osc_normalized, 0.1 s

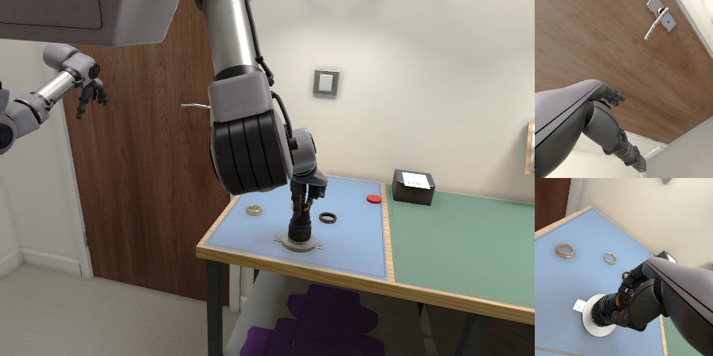R 252 -369 103, 0 -2 -100, 98 -18 0, 32, tips 15 22 124, 22 69 125, 5 69 125, -12 42 56, -28 40 51. L 419 353 252, 17 30 -94, -98 -2 -18, 96, tips 15 12 123, 26 -105 124, 5 -106 125, -16 -106 122, -40 -102 103. Base. Camera -574 -470 544, 89 21 -40, 25 -97 5

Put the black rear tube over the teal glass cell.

[0.002, -0.003, -0.002, -0.001, 0.000, -0.139, 0.63, 0.000, 0.000, 0.000, 0.000, 0.000, 0.000, 0.000, 0.000, 0.000, 0.000, 0.000, 0.000, 0.000, 0.000, 0.000, 0.000, 0.000, 0.000, 0.000, 0.000, 0.000, -1.00, 0.000, 0.000, 0.000, 0.000, 0.000, 0.000, 0.000, 0.000, 0.000, 0.000, 0.000, 0.000, 0.000, 0.000, 0.000, 0.000, 0.000, 0.000]
